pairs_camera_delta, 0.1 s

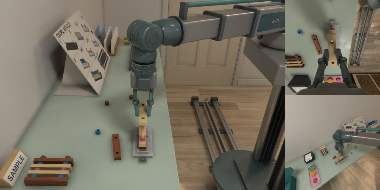R 1 45 772, -2 87 50, 100 1 1, 21. Camera 554, 1 -86 -50

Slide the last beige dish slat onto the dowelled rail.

position x=+0 y=+2 z=+1 rotation rx=-0.1 ry=+0.0 rz=-0.1 grip=-21
